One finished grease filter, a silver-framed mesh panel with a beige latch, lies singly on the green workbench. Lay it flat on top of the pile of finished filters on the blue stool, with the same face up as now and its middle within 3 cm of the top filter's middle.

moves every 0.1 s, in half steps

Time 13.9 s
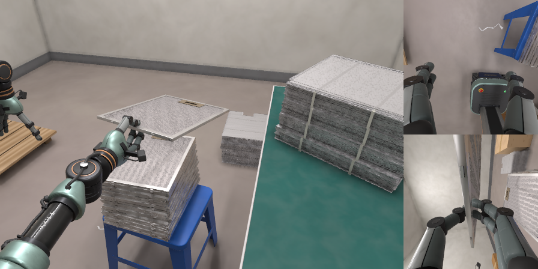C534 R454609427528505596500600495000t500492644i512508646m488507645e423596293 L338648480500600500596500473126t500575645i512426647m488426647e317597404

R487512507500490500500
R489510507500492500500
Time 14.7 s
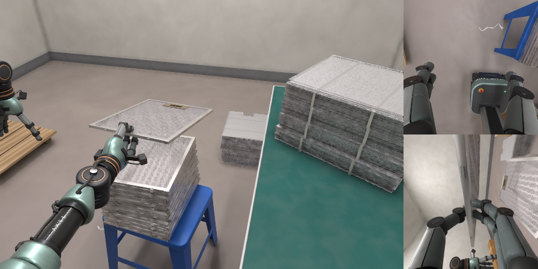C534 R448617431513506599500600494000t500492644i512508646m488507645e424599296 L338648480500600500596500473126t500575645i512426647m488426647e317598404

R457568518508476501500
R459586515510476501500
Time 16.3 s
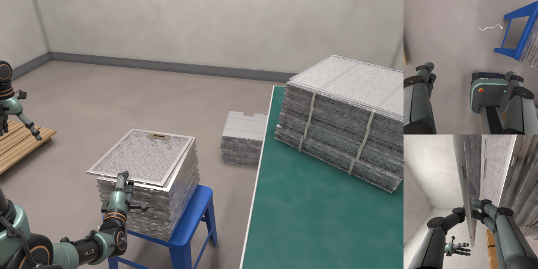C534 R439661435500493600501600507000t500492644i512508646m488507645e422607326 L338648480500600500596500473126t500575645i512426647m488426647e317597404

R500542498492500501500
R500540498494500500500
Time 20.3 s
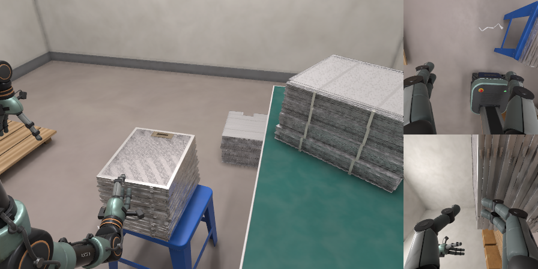C534 R436669434501500600500600500038t500472646i512528647m488526647e421607328 L338648480500600500596500473126t500575645i512426647m488426647e317597404

R483486437i500501500
R483480437
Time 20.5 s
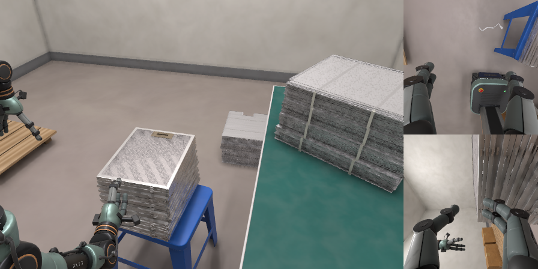C534 R434668428501500600500600500042t500470646i512530647m488529647e419606321 L338648480500600500596500473126t500575645i512426647m488426647e317597404

R486478451
R492484473
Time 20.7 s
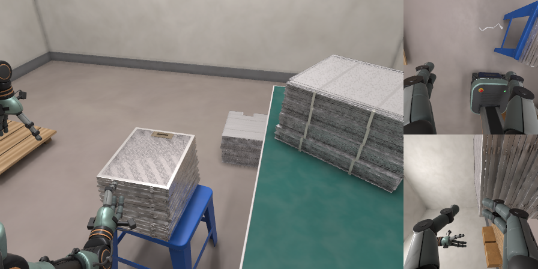C534 R432665422501500600500600500042t500470646i512529647m488529647e417605315 L338648480500600500596500473126t500575645i512426647m488426647e317597404

hold
hold
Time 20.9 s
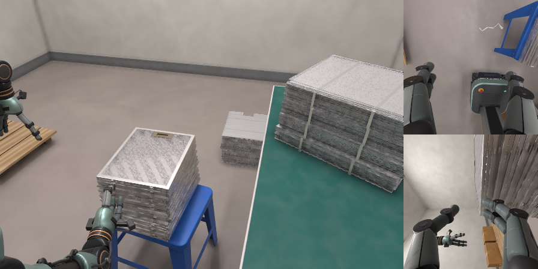C534 R432665421501500600500600500042t500470646i512529647m488529647e417605313 L338648480500600500596500473126t500575645i512426647m488426647e317597404

hold
hold
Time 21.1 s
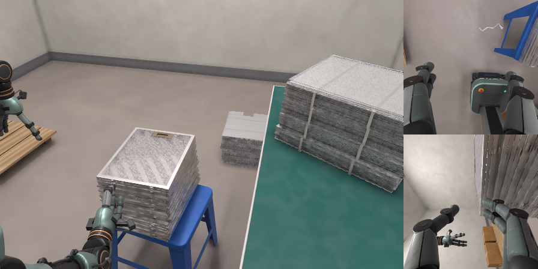C534 R432665422501500600500600500042t500470646i512529647m488529647e417605313 L338648480500600500596500473126t500575645i512426647m488426647e317597404

hold
hold
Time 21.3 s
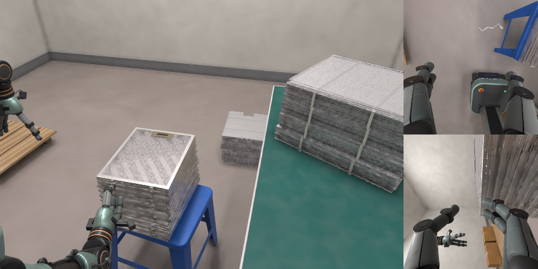C534 R432665422501500600500600500042t500470646i512529647m488529647e417605313 L338648480500600500596500473126t500575645i512426647m488426647e317597404

hold
hold
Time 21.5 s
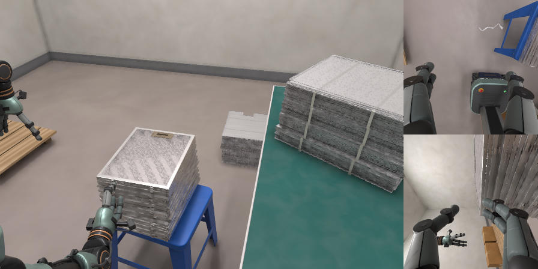C534 R432665422501500600500600500042t500470646i512529647m488529647e417605313 L338648480500600500596500473126t500575645i512426647m488426647e317597404

hold
hold
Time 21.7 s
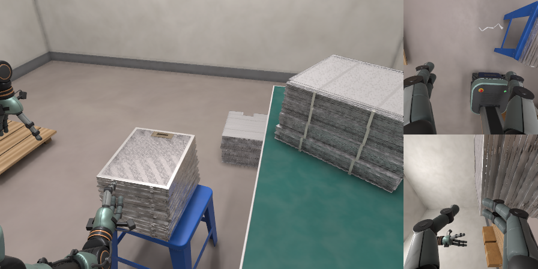C534 R432665422501500600500600500042t500470646i512529647m488529647e417605313 L338648480500600500596500473126t500575645i512426647m488426647e317597404

done
